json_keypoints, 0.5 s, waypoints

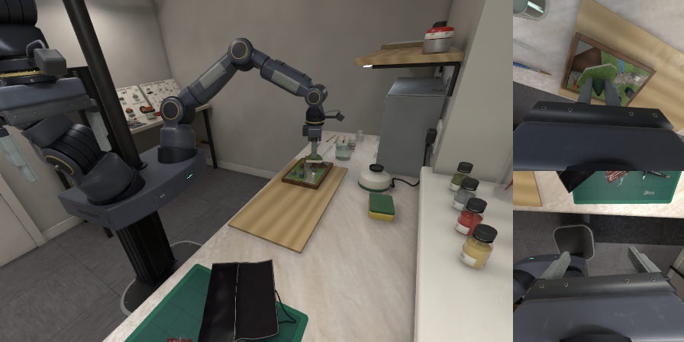R 313 -325 1118, 0 0 -100, 0 -100 0, 110. L 588 330 869, -1 0 -100, 19 -98 0, 22. Base. Camera 762 -512 1253, -41 79 -47, 90 42 -9
{"right": {"points": [313.5, -324.9, 1237.5, 313.3, -260.0, 1117.5, 313.2, -390.0, 1117.5]}, "left": {"points": [589.1, 329.9, 989.0, 592.3, 309.1, 869.0, 584.1, 350.1, 868.9]}, "base": [0.0, 0.0, 0.000]}

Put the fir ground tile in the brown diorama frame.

{"right": {"points": [313.4, -325.0, 1237.6, 313.2, -260.0, 1117.6, 313.2, -390.0, 1117.6]}, "left": {"points": [601.4, 358.7, 960.3, 604.8, 349.3, 840.3, 597.0, 367.7, 840.3]}, "base": [-0.1, 0.0, 0.000]}
